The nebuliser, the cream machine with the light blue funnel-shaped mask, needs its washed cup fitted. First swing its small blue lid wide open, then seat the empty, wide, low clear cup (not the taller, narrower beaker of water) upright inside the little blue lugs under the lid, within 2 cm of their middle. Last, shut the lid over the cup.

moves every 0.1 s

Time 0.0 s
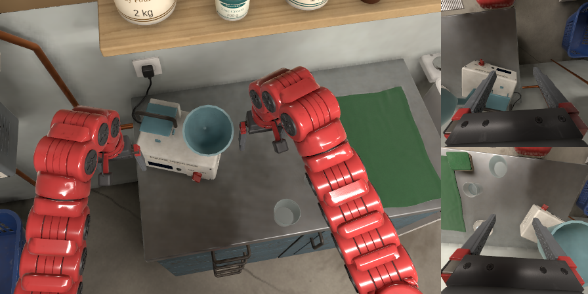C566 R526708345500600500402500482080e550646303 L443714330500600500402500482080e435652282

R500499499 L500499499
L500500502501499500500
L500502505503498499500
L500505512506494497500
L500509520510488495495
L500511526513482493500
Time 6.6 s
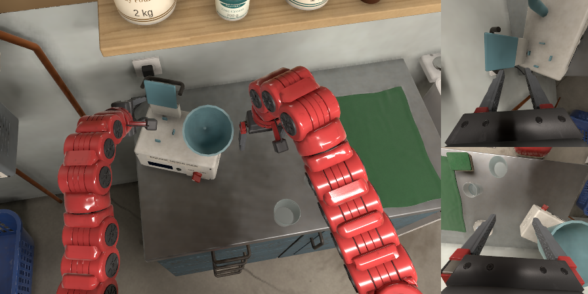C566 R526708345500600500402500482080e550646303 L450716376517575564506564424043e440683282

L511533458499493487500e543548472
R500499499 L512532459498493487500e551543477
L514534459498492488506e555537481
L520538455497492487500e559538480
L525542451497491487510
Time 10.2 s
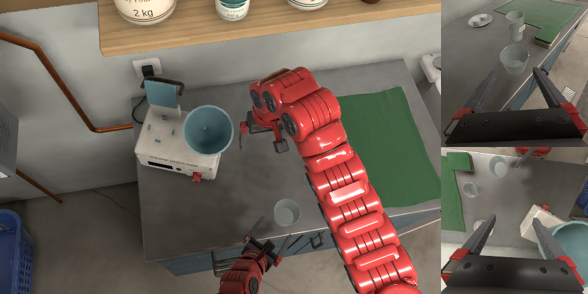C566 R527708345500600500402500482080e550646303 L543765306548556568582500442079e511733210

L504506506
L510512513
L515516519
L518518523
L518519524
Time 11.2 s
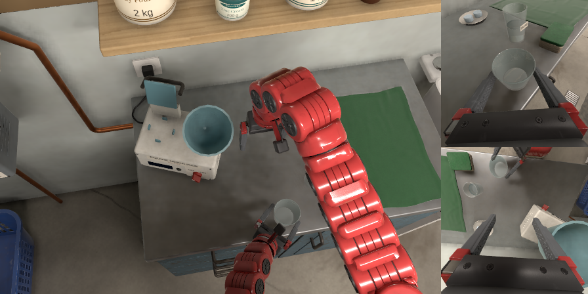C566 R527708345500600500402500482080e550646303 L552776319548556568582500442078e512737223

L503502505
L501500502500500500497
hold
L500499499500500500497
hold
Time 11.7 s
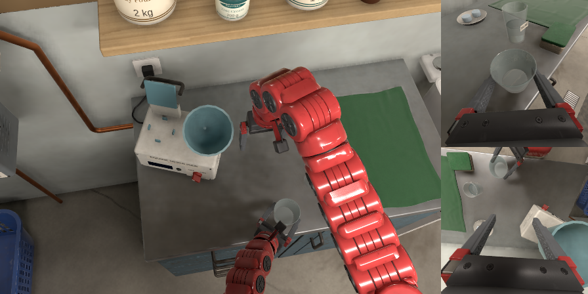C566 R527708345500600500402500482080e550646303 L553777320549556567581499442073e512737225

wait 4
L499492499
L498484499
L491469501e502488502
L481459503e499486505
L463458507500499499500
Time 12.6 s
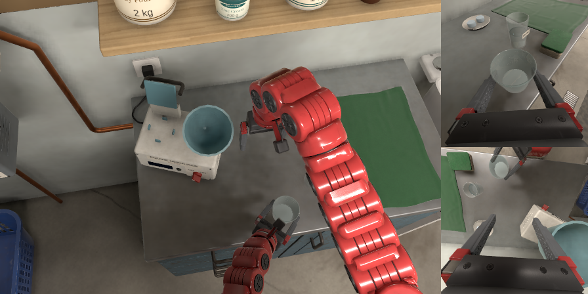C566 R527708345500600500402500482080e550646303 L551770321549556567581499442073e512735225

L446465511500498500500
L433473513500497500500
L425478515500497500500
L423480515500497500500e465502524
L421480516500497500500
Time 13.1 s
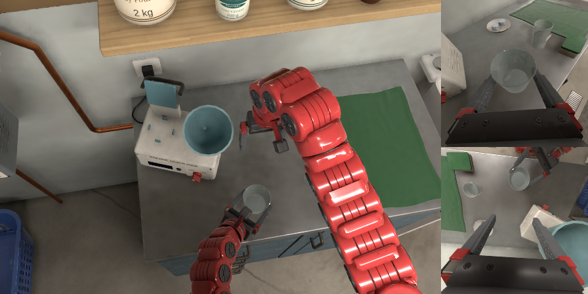C566 R526708345500600500402500482080e550646303 L526759326547556569583499444073e505733230

L422479515500497500500
L422478516
L423475517501497501500
L424474517500497501500
L426472517500497501500e454488537
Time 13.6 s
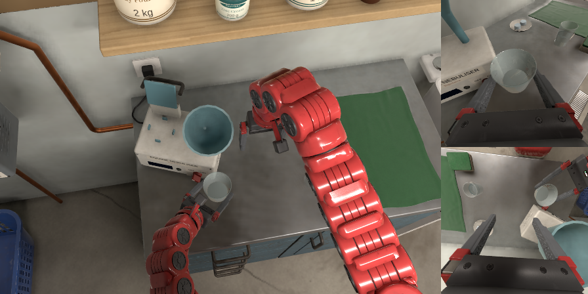C566 R526708345500600500402500482080e550646303 L498751333544556571585500448073e491731241

L426470518500497500500
L428468519500497500500
L429467522501497500500
L434469526
L438470533501497501500
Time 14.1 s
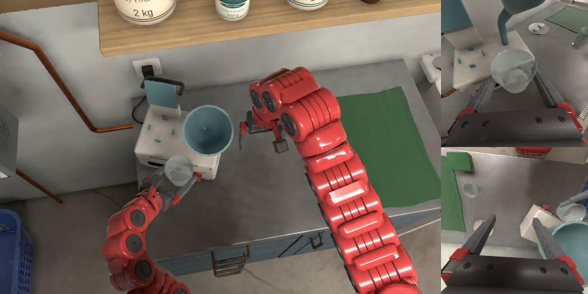C566 R526708345500600500402500482080e550646303 L473740342541555573587500451073e473725255

L447475541
L458481547500497500500
L470487553
L479491556501497500500
L487496556
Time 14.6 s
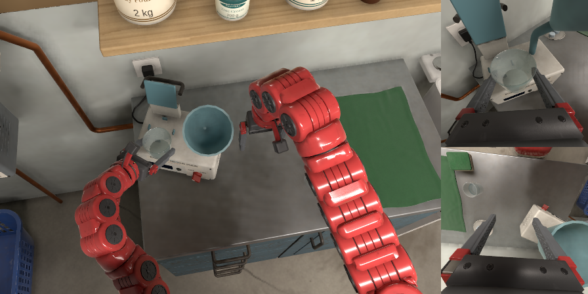C566 R526708345500600500402500482080e550646303 L459735360539556573588500453073e455716268

L492497555501497500500
L495499546
L497501535
L498500521
hold
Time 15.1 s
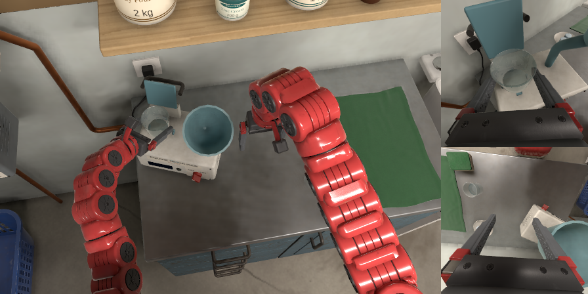C566 R526708345500600500402500482080e550646303 L457735376538556574589500454073e443708277

hold
hold
hold
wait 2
L502498499
L503498499
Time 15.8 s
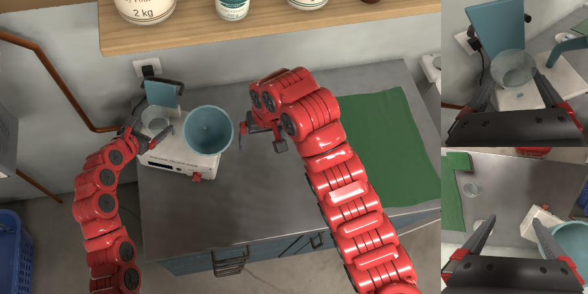C566 R526708345500600500402500482080e550646303 L457735376538555574589500455073e443708277

hold
hold
hold
hold
L500503501
L500508502
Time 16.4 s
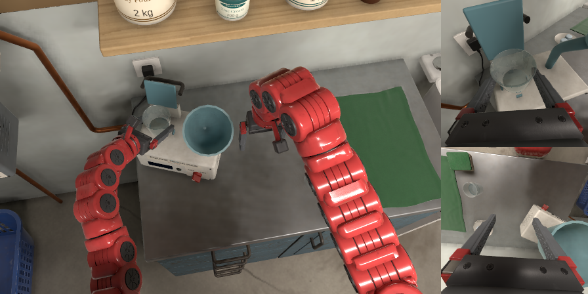C566 R526708345500600500402500482080e550646303 L458735376538555574589500455073e443708277

L500513504
L499516505
L499516503
L500516501
L500513500
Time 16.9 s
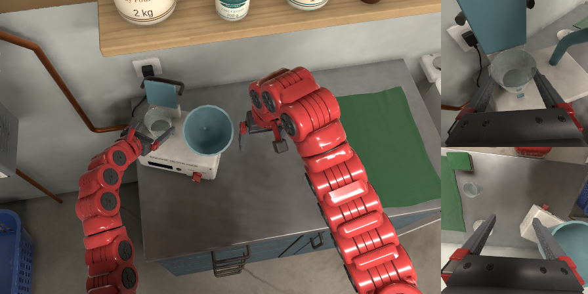C566 R526708345500600500402500482080e550646303 L458741378538555574589500455073e441709278

L500510499
L500508499
L501505499500500500507
L501503499
hold
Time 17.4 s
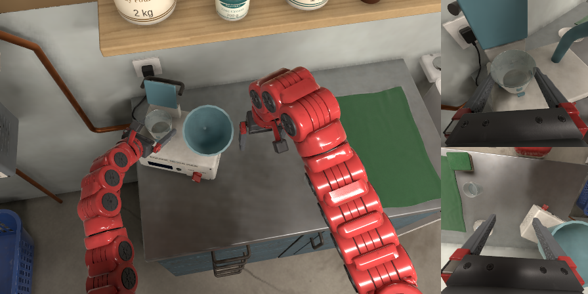C566 R526708345500600500402500482080e550646303 L457745378538555574589500455080e441711278

hold
L500499498
L499496494
L496492489
L493485482
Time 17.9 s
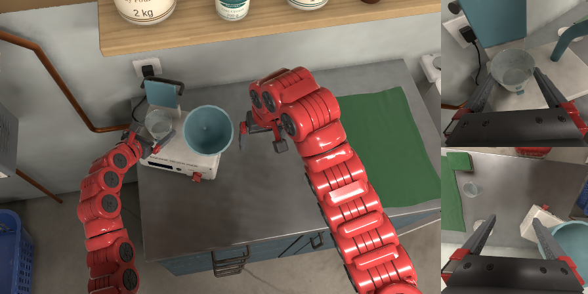C566 R526708345500600500402500482080e550646303 L457744377538555574589500455080e441711277

L488478475501500501497
L486468470501504507500
L483457469503508514500
L486452478504513523497
L490451489505516529500
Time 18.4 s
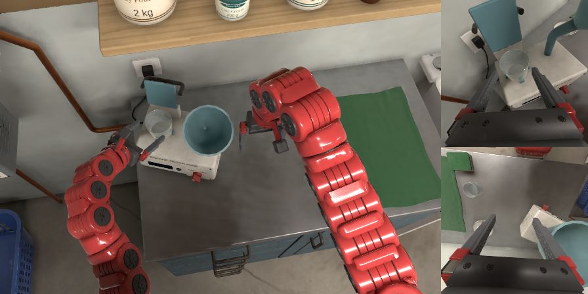C566 R526708345500600500402500482080e550646303 L452731367535558574585514449074e445711274

L495454504506518533497
L498458514506520535500
L499460521506521536497
L500463524505521536500
L501462525505522536497
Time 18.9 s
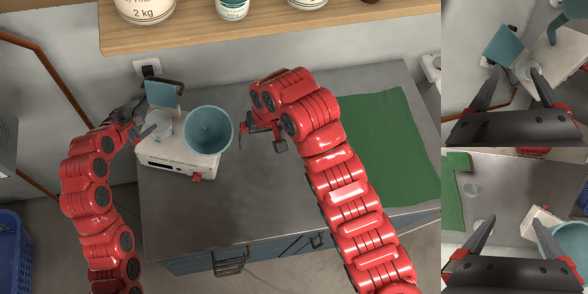C566 R526708345500600500402500482080e550646303 L451717373526566570555550433065e444696281

L501463525504522535500
L501464525503522535497
L501466526502522534500
L501476526502522533497
L501489525501521530500
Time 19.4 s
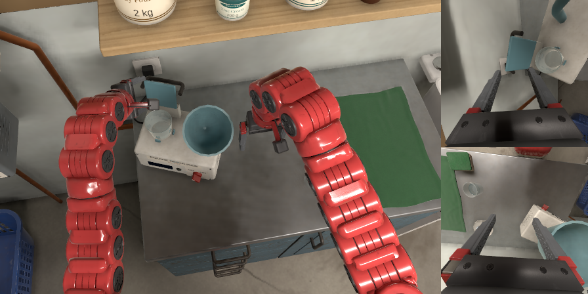C566 R526708345500600500402500482080e550646303 L451706383516573567513566426059e442675290

L501501520500517524497
L500506515500512517500
L499506508500507510497
L500504503
L500501500500501502497
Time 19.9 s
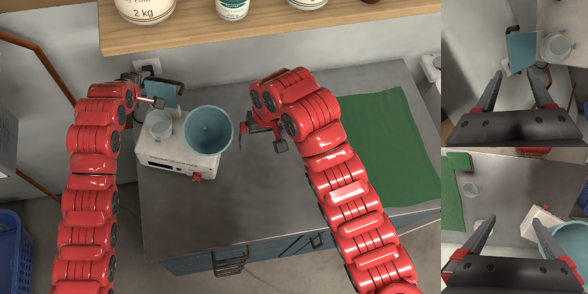C566 R526708345500600500402500482080e550646303 L451708389510576565485565426050e443663294

hold
L501499498500500500497
hold
L500499498500500500497
L500499498
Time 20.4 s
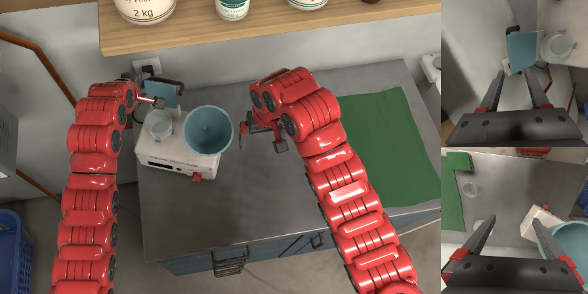C566 R526708345500600500402500482080e550646303 L452708389510576565485565426044e443663294

L500499499500500500497
hold
L501500499500500500496
L501504502
Re498500502 L501510506501500500500e505504508
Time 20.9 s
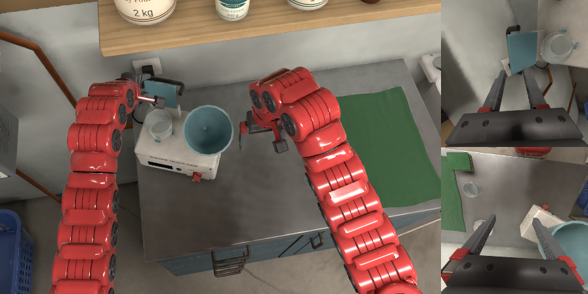C566 R526708345500600500402500482080e550646303 L452708389510576565485565426037e443662295

Re498500502 L501515509e507505510
L500518507501500500490e505508508
Re498499502 L499515497503500500500e496518496
Re498500502 L496509484505500500497e489529482
L494510471506500499500
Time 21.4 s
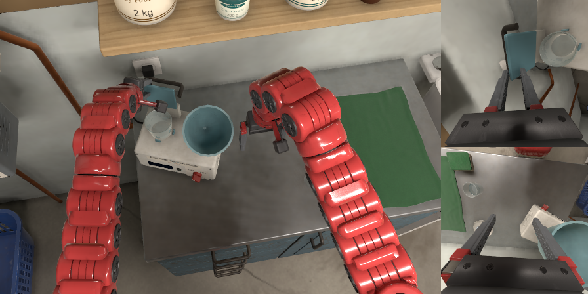C566 R526708345500600500402500482080e550646303 L452713391509574566484567427024e443667295

L493510461508501498500
R499499499 L493511461509500497500
L493511465510500497500
L494507472511499497500
R501499499 L494511476510499497500
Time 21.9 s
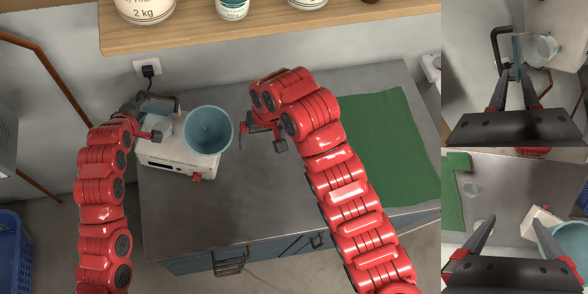C566 R526708345500600500402500482080e550646303 L450719378512566575486575436024e445687280

L494518478509499497500
L493525480508499498500e536545484
L494529482506499498500e531543489
R500499498 L495528485505499499500e524538491
L497522490e515530494
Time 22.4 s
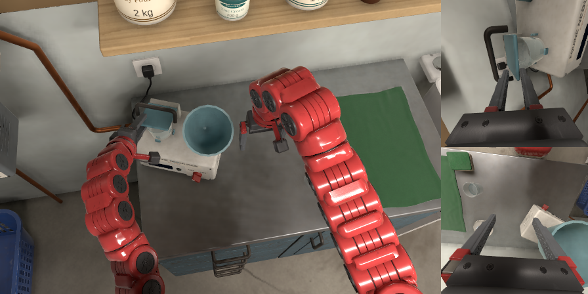C566 R526708345500600500402500482080e550646303 L448727372514558580489582443024e457702273

L497516493503499500500
L499512495503500500500
R500499499 L499509497
L500507498502500500500e500513500
L500506498e500513500
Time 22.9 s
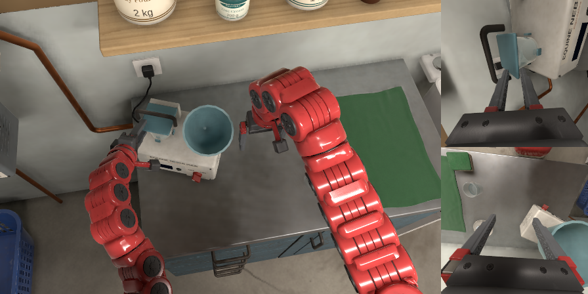C566 R526708345500600500402500482080e550646303 L447732370514555582489583446024e459709271

L500505498501500500500
L500503498
R500499498 L500502498502500500500
L499499494502500500507
L498493485
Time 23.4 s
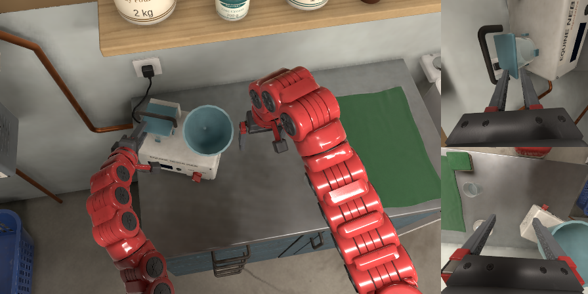C566 R526708345500600500402500482080e550646303 L447734370514554583489584447024e460712271

L495484475501500500526
L491473467
L486465464500500500528
L481458465
L479458470499500500516
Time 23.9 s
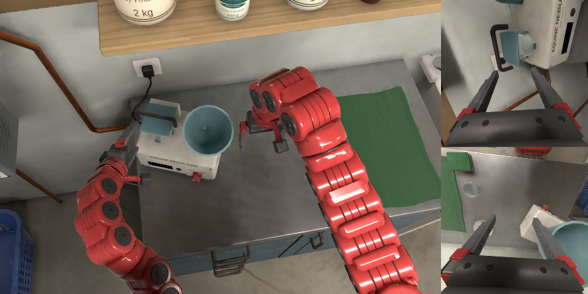C566 R526708345500600500402500482080e550646303 L444725360514553584489585448070e463710268

L480463476
L485472483
L491482489500500499500
hold
L499496496
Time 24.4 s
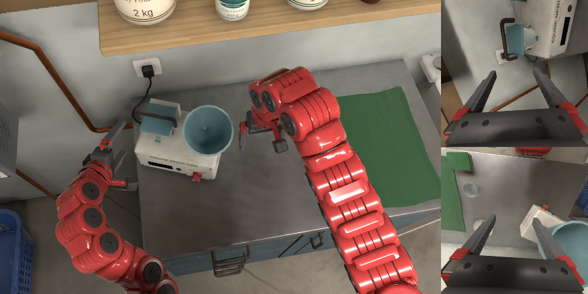C566 R526708345500600500402500482080e550646303 L438715353514553583489584448080e460704268

L500497498500500500500
hold
hold
hold
hold
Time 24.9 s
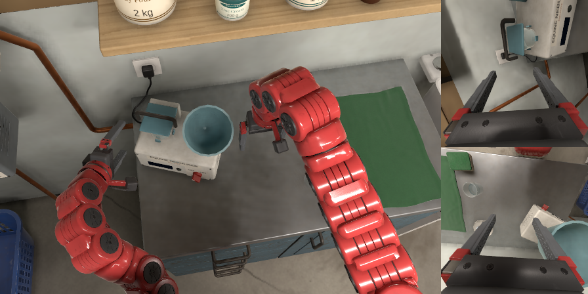C566 R526708345500600500402500482080e550646303 L438715353514554583489584447080e460704268

hold
hold
hold
hold
hold
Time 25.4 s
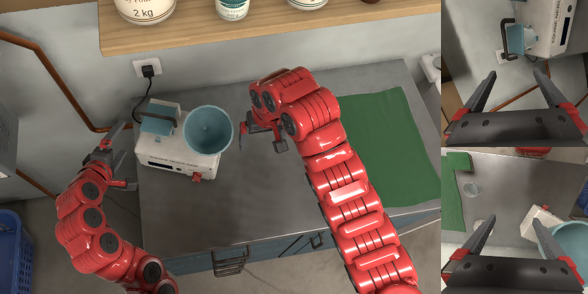C566 R526708345500600500402500482080e550646303 L438715353514554583489584447080e460704268

done
